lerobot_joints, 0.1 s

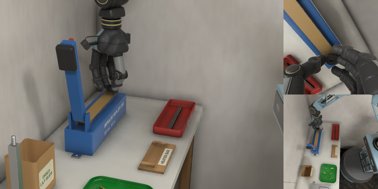R joints 19 33 -10 106 8 42 16, 635 -286 932, 0 0 -100, 66 -76 0, 24, tips 0 -23 176, 30 12 176, 0 25 179, -30 13 176. Torso joints 490. Base. Camera 430 1016 1428, 8 -92 -37, -99 -10 3
{"j1.pos": 19.0, "j2.pos": 33.0, "j3.pos": -9.8, "j4.pos": 106.1, "j5.pos": 8.3, "j6.pos": 41.6, "j7.pos": 15.7, "grip.pos": 16, "thumb_x.pos": 0.0, "thumb_y.pos": -22.9, "thumb_z.pos": 175.6, "index_x.pos": 30.3, "index_y.pos": 11.8, "index_z.pos": 176.0, "middle_x.pos": 0.0, "middle_y.pos": 24.7, "middle_z.pos": 178.8, "ring_x.pos": -30.3, "ring_y.pos": 12.9, "ring_z.pos": 175.6, "t1.pos": 490.0, "forward.pos": 0.0, "left.pos": 0.0, "turn_left.pos": 0.0}

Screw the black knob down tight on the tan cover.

{"j1.pos": 13.8, "j2.pos": 33.8, "j3.pos": -16.6, "j4.pos": 106.0, "j5.pos": 13.6, "j6.pos": 42.5, "j7.pos": 37.2, "grip.pos": 6, "thumb_x.pos": 0.0, "thumb_y.pos": -13.6, "thumb_z.pos": 172.3, "index_x.pos": 30.3, "index_y.pos": 11.7, "index_z.pos": 176.0, "middle_x.pos": 0.0, "middle_y.pos": 9.9, "middle_z.pos": 174.5, "ring_x.pos": -30.3, "ring_y.pos": 12.8, "ring_z.pos": 175.6, "t1.pos": 490.0, "forward.pos": -0.3, "left.pos": 0.0, "turn_left.pos": 0.0}
